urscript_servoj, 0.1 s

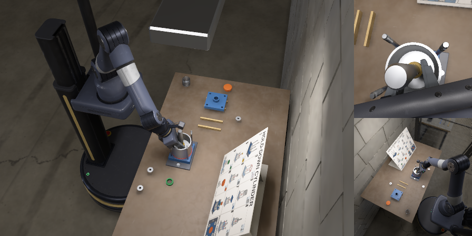R joints 41 39 96 42 41 82, 478 -228 88, 44 21 -88, 44 -90 0, 31. Torso joints 532. Base. Camera 755 -1036 1345, -21 58 -78, 96 27 -5
servoj([0.7100, 0.6739, 1.6729, 0.7369, 0.7225, 1.4344])
rq_move(182)
set_torso([0.532])
set_base([0.000, 0.000, 0.0000])

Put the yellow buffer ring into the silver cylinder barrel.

servoj([0.7093, 0.6750, 1.6691, 0.7310, 0.7269, 1.4422])
rq_move(151)
set_base([0.000, 0.000, -0.0001])
